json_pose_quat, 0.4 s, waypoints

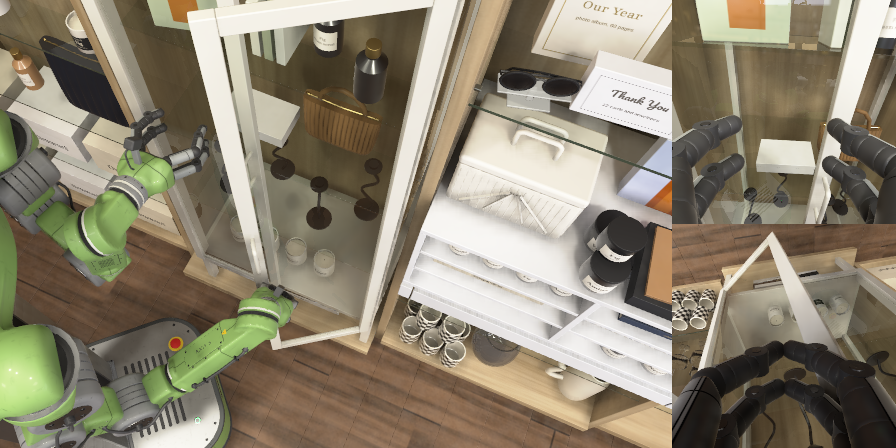R 463 -54 860, 24 39 -89, -65 75 15, 0, tips 19 -6 146, 18 7 146, -18 7 146, -18 -6 146. L 380 161 1298, 69 70 -20, 72 -70 3, 69, tips 18 43 146, 18 -43 146, -18 -43 146, -18 43 146. Camera 385 -517 2237, 18 39 -90, 93 -36 3
{"right": {"position": [0.463, -0.054, 0.860], "rotation": [0.183, -0.324, 0.916, 0.149], "gripper": 0.000, "thumb": [0.019, -0.006, 0.146], "index": [0.018, 0.007, 0.146], "middle": [-0.018, 0.007, 0.146], "ring": [-0.018, -0.006, 0.146]}, "left": {"position": [0.380, 0.161, 1.298], "rotation": [0.234, -0.709, -0.310, -0.588], "gripper": 0.069, "thumb": [0.018, 0.043, 0.146], "index": [0.018, -0.043, 0.146], "middle": [-0.018, -0.043, 0.146], "ring": [-0.018, 0.043, 0.146]}}

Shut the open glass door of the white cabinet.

{"right": {"position": [0.482, 0.024, 0.860], "rotation": [0.224, -0.398, 0.885, 0.088], "thumb": [0.019, -0.004, 0.144], "index": [0.018, 0.004, 0.144], "middle": [-0.018, 0.004, 0.144], "ring": [-0.018, -0.003, 0.144]}, "left": {"position": [0.381, 0.161, 1.298], "rotation": [0.232, -0.712, -0.305, -0.589], "gripper": 0.070}}
